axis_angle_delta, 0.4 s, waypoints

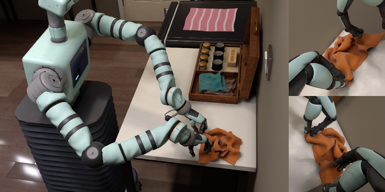R 618 -209 43, 3 1 -100, 84 54 3, 39, tips 13 14 104, 18 65 105, 3 65 105. L 607 -90 31, 10 -1 -99, -99 11 -10, 0, tips 12 -32 106, 18 -42 106, 3 -42 105. Base. Camera 703 -1141 1087, -22 75 -62, 97 21 -10

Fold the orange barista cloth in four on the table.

right position: -0.3 -0.6 -1.1; rotation: -0.11 0.23 0.97 6.4; gripper: 3.9; thumb: 0.0 -0.1 0.0; index: 0.0 -0.1 0.0; middle: 0.0 0.1 0.0
left position: 0.0 0.0 0.0; thumb: 0.3 -2.3 -0.9; index: -0.2 1.4 -0.6; middle: 0.1 0.6 -0.3
base: 0.0 0.0 0.0
